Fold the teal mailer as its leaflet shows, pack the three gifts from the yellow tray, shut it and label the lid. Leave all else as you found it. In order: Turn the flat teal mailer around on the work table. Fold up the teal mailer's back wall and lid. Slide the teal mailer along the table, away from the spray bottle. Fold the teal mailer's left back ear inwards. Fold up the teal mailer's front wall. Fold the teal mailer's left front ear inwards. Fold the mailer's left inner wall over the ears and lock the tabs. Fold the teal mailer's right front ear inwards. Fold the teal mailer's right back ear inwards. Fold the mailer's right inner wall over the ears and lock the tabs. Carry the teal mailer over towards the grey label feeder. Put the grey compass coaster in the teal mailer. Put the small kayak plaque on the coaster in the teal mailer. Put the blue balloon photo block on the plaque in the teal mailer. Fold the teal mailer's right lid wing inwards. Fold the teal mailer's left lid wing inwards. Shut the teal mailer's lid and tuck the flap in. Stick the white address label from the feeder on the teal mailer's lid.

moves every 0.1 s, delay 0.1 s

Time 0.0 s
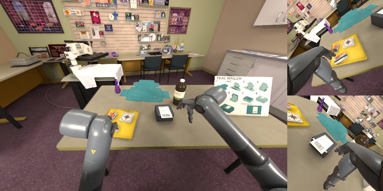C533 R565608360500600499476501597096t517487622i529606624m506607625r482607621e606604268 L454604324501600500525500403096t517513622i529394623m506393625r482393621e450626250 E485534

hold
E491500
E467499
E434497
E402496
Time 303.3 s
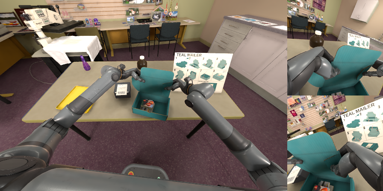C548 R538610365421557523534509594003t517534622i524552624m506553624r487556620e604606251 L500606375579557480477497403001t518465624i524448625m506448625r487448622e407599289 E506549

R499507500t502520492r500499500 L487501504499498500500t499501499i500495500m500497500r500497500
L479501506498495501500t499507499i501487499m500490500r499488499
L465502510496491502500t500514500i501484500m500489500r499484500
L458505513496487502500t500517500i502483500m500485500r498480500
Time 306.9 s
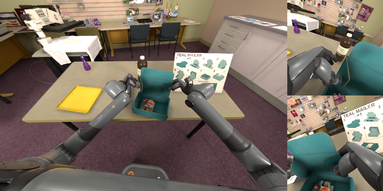C548 R539610365421557523533509594003t516533622i524551624m506553624r487554620e604606251 L491610371572562531544494410047t516486623i526423625m506422624r485422621e416616270 E506549

L504501506500518498500t501501501
L503501505499514499500
Lt501500500
Lt501499500
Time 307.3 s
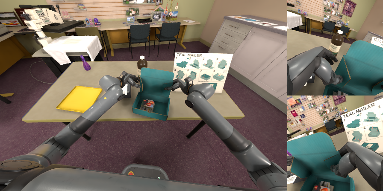C548 R539610365421557523533509594003t516533622i524551624m506553624r487554620e604606251 L492611373578561513522493403048t516487624i526423625m506422624r485422621e409610274 E506549

Lt501498500
hold
L503500502501504499500t501495500i500505500m500505500r501506500
Rt499520493i499487494 L508499503502511499500t500494500
L511499504502516499500i500505500e488482516
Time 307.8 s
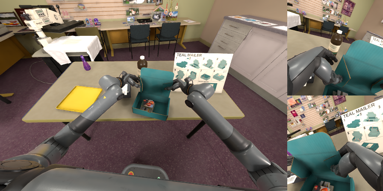C548 R539610365421557523533509594003t516533622i524551624m506553624r487554620e604606251 L493610373579560511519493402046t516485624i526423625m506423624r485423621e408610275 E506549

L512499504501518498500t501494500i499505500m500504501r501506499
L511500504500518498500t501495500i500505500m500504501r501506500
L512500503499517499500t502494500i499505500m500505500r501506500
L510500502499513500500t502500500i499506500m500506500r500505500
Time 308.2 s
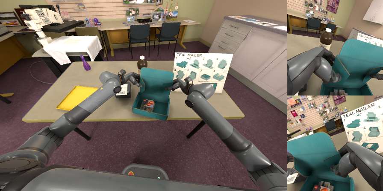C548 R539610365421557523533509594003t516533622i524551624m506553624r487554620e604606251 L498610373581558491493495400034t515480624i526430625m506429625r485431621e404601283 E506549

L506500501500506500500i499505500m500506500r501506500
L503501501i499506500m500506500r501506500
L502501501i499506500m500506500r500505500
L502501501i499506500m500506500r501506500
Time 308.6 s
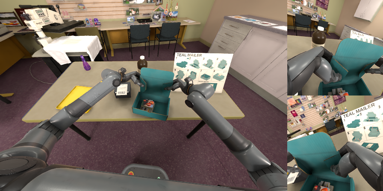C548 R539610365421557523533509594003t516533622i524551624m506553624r487554620e604606251 L500610373579558481481495402028t516480624i525437625m506436625r486438621e404598287 E506549

L503501501i499506500m500506500r501506500
L503501501i499506500m500506500r500503500
L503501501i499506500m500506500r500500499
Li500505499m500506499
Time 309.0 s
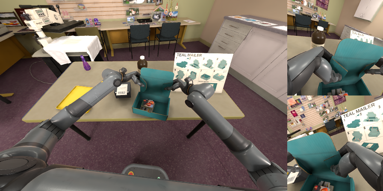C548 R539610365421557523533509594003t516533622i524551624m506553624r487554620e604606251 L501610373579558482481495402021t516481624i524444625m506443625r487443622e405598287 E506549

L503501500t502485497i500506497m500503498r500503499
L503501500t503474494i499511495m500505497r500503499
Lt503467490i499514493m500506496r500503499
Lt502476492i499514493m500508496r500504498
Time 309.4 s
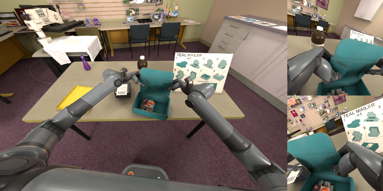C548 R539610364421557523533509594003t516532622i524551624m506552623r487554620e604606251 L502610373579558482481495402009t517473623i524448624m506446624r487444621e405598288 E506549

Lt502480493i499517492m500510495
hold
Re495505499 Li499517493m500510496
Re485514497
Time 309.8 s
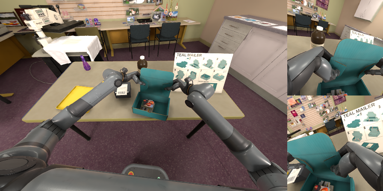C548 R538610364421557523533509594003t516532622i524551624m506552623r487554620e604606251 L502610374579558482481495402002t517467622i524449624m506448624r487446620e405598288 E506549

Re475521496
Re471522497
Re470521497
Re471518498
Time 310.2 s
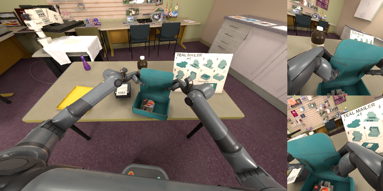C548 R539611364421557523533509594003t516532622i524550624m506552623r487554620e596613250 L502610374579558482481495402002t517467622i524450624m506448624r487446620e405598288 E506549

hold
hold
R499507500500500499500 L501501499500501500500
R497505496505497497500 L500501495505505498500
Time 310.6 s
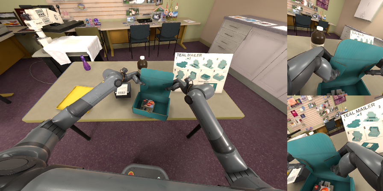C548 R539611364421557523533509594003t516532622i524550624m506552623r487554620e589617249 L502610374579558482481495402002t517467622i524450624m506448624r487446620e405598288 E506549

R496504490511493496500 L498501490510509497500
R495503487513491496500 L498502488512511498500
R495503487513491496500 L498503488513511498500
R496503488513490495500 L498504489512511498500t501478492r500500501
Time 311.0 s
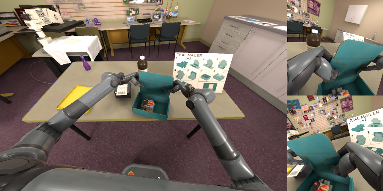C548 R537611360422558524523492597003t516533622i524551624m506552623r487553619e591617244 L501610369579558480468510406002t517468622i524450624m506450624r487448619e403598285 E506549

R496504488512489494500 L498504489512511499500
R496505488511488494500 L498505490512512499500
R496506488511488494500 L498506490512512500500
R496507489511488493500t499521492i499487494r500501501 L498507490513511501500m500505497r500502499
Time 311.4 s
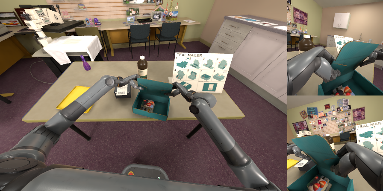C548 R536612355423560522506473596003t516532623i524551624m506551623r487551618e598613239 L500611364577560478454528416002t517470623i524451624m506451623r487447620e402599282 E506549

R497508489511488492500 L497508491513511501500
R497509489511489492500 L497509491513511502500t500475491i499514493m500504498
R497509490510489491500 L498509492513511503500
R497510490509488490500 L498510492513511503500
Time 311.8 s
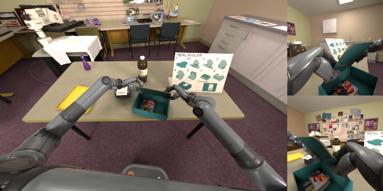C548 R534614350427565521487457589004t516532623i524552624m506552623r487552619e606607238 L499614360573565479441543431003t518471623i524451624m506451623r487449619e403602280 E506549

R497511491509489491500 L498510493512511503500
R498509493504492494500i499486494m500494497r500499500 L498509495507507503500
L499507498502504503500t497475490i499515493
R499506497498497498500
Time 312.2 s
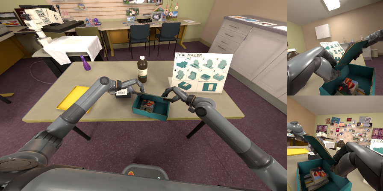C548 R534616348431569522474448582006t517532623i524555625m506553623r487552620e611602238 L498616357571569483436552444004t519470623i524449624m506450623r487449619e404604279 E506549

R499506498
hold
R499506498t498516495i499488496m500494498
R502508497t499506498i500496498m500498499
R506510496t500499500i500501500m500501500r500501500 Lt496475490m500504498
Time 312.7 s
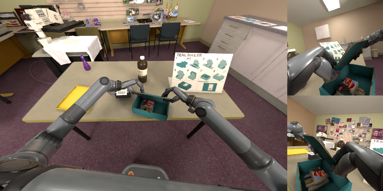C548 R534616348431568523475447581006t517532623i524555625m506554623r487551619e611602238 L498616357571569483436553444004t519471623i524449624m506450623r487449619e404604278 E506549

R513511494t500498500m500501499r500502500
R521509493t500497500i500499499m500500499r500503500
R528502493498499498500t500498500i500499499m500500499r500503500
R530497494498500497500t500495500i500504499m500507500r499508501
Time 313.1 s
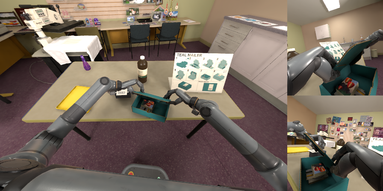C548 R539618345431570520473449582012t517529623i525560626m506556624r487553619e614598234 L498616357571569482435552445004t516470623i524449624m506450623r487449619e404604278 E506549

R522492498496504493500t500490500i501514499m500512500r499513501
R511488502494507489500t500485501i501515500m500514501r498518501
R503486504493508487500t500483501i502518500m500516501r498520501
R499486505493509486500t500489501i501513500m500515501
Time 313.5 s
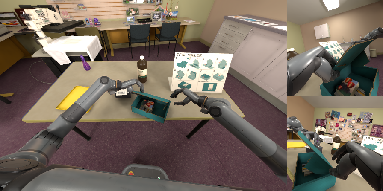C548 R548616344440577519473457586031t517521623i526569625m506567624r486565620e619590232 L498616357570569481434552445004t515470622i524449624m506449623r487449619e404604279 E506549

R498486505493510487500t500496500i501508500r499510500
R498486506494510487500
R498487505494509487500
R498487505493509487500t500501500
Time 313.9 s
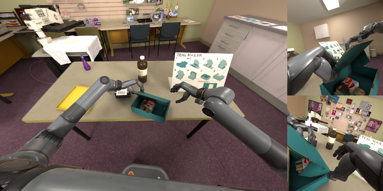C548 R549610346459590517478472593054t517511624i527581625m506581625r484581621e618591239 L498616357570569481434552445004t515470622i524449624m506449623r487449619e404604279 E506549

R498487505493509486500
R497487505494509486500
R490483504497510488500
R481480501500511491500
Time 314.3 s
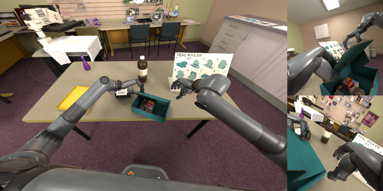C548 R549604348481597512488485598053t517512624i527581625m506581625r484582621e617588252 L498616357570569481434552445004t515470622i524449624m506449623r487449619e404604279 E506549

R470478498504510495500
R460479496508508498500
R454485498507507499500
R451491501504506500500
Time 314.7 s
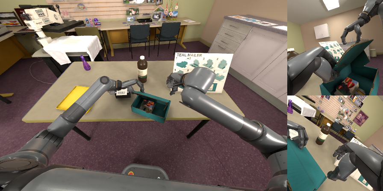C548 R537595348492598520501480598053t517512624i527581625m506581625r484582621e610589268 L498616357570569481434552445004t515470622i524449624m506449623r487449619e404604279 E506549

R450493503503505500500
R454494503503504500500
R472496502502502500500e478497520
R491499500
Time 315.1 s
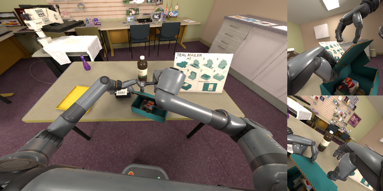C548 R516591349494596526510475596053t517512624i527581625m506581625r484582621e593591285 L498616357570569481434552445004t515470622i524449624m506449623r487449619e404604279 E506549

hold
hold
Lt500476492i499516493m500504499
hold
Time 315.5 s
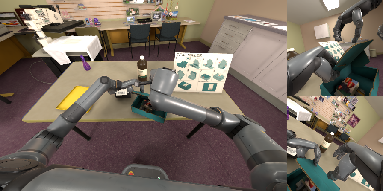C548 R513591349494596527510474596053t517512624i527581625m506581625r484582621e591590287 L498616357570569481434552445004t515470622i524449624m506449623r487449619e404604279 E506549

R497502499500503500500t500497500i500503500m500503500r500503500
R490504497500508500500
R485506494500511500500
R485506492500511500500
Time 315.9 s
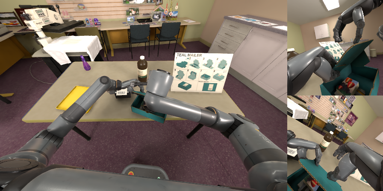C548 R510592349496596527518474595058t517510624i527584625m506584625r484584621e588591288 L498616357570569481434552445004t515470623i524449624m506449624r487449619e404604279 E506549

R488508491500507500500
R492511490500503500500
R495513489
R496514489t500497500 Lt502476491i499517492
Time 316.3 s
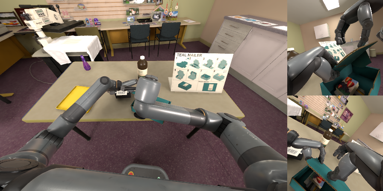C548 R506596344498596528526474593056t517512624i527584625m506584625r484584621e581593291 L498617357570569481434551445004t514470623i524450624m506449624r487449619e404604279 E506549

R496517490t499495500
R497519493t499493500e503504495 Lm500506497
R499520496t498491500
R501521499t498490500
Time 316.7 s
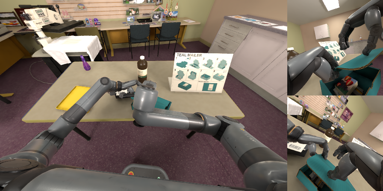C548 R504602341498596528527474593053t518515623i527584625m506584625r484584621e581595289 L498617357570568481435552445005t513470623i524451624m506448624r487449619e404604278 E506549

R502522502t498489500 Lt505475491i499515492m500507497
R503522505t497488500
R504520508
R505517511
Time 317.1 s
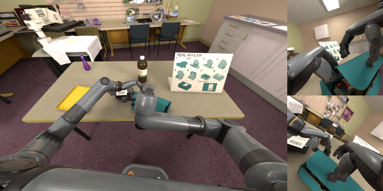C548 R505610342498596527526474593063t517505624i527584625m506584625r484584621e583597286 L498617357571568482435552445004t513470622i524450624m506448624r487449619e404605278 E506549

R506515513 Lt506476492
R507513514t500501500
R506509512t500503500e506497500
R504505507t500506500
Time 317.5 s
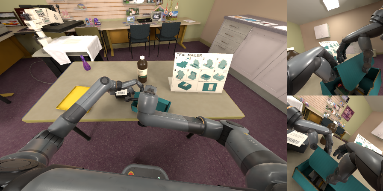C548 R507615347498596527526475593067t516500623i527584625m506584625r484584621e585598285 L498617357570569481434552445004t514470623i524450624m506449624r487449619e404604279 E506549

Rt500507500
R502502501t501509500
Rt501510501
Rt501510501
